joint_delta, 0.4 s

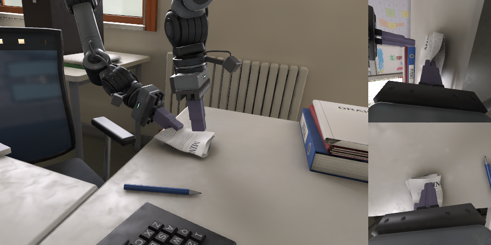R joints 59 -1 -94 45 -54 -25 -44, 546 11 67, 20 4 -98, -13 -99 -7, 0. L joints 7 20 -63 69 30 -1 124, 484 72 29, 86 -34 -37, -35 14 -93, 2. Torso joints 530. Base. Camera 599 -557 291, -14 92 -36, 98 18 7

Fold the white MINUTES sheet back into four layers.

R526522501561463494545500 L503534486574507451496498 T474 B500500500
